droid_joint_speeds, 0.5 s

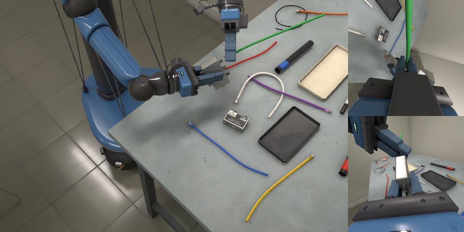R joints 15 3 77 89 -70 79, 557 -124 175, 56 82 -7, 83 -56 4, 24. L joints -24 13 97 23 -65 51, 580 -96 228, 48 -60 -63, 24 -60 76, 10. Torso joints 775. Base. Camera 876 -720 932, -35 44 -83, 79 61 -1

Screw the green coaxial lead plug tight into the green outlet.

[0.00, 0.00, 0.00, 0.00, 0.00, 0.00, 0.99, 0.00, 0.00, -0.01, 0.01, 0.01, 0.00, 1.00, 0.000, 0.000, 0.000, 0.000]
